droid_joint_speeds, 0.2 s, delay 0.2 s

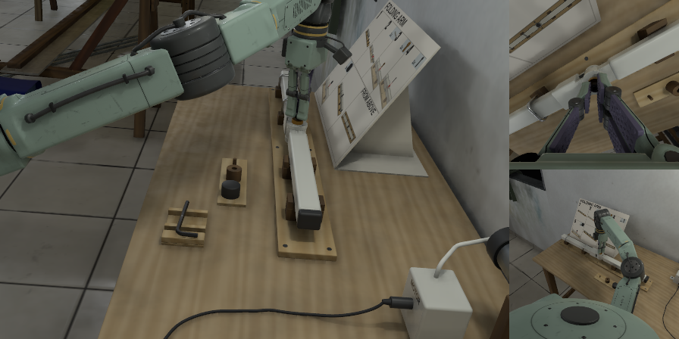R joints -11 114 -96 56 -67 98 93, 709 412 102, 0 0 -100, -43 -90 0, 9. Torso joints 579. Base. Camera 664 -642 513, -3 88 -47, 99 8 9

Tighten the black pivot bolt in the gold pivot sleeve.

[0.00, 0.10, -0.19, 0.02, 0.18, -0.09, 1.99, 1.00, 0.000, 0.000, 0.000, 0.00]
